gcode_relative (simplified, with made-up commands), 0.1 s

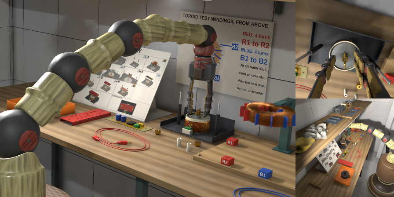R 836 -34 88, 0 0 -100, 27 -96 0, 50. Base. Camera -681 -995 585, 76 60 -25, 63 -77 6

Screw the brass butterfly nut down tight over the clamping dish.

G91 G1 X0.0 Y0.0 Z0.0 A0.0 B0.0 C12.0 S50.2
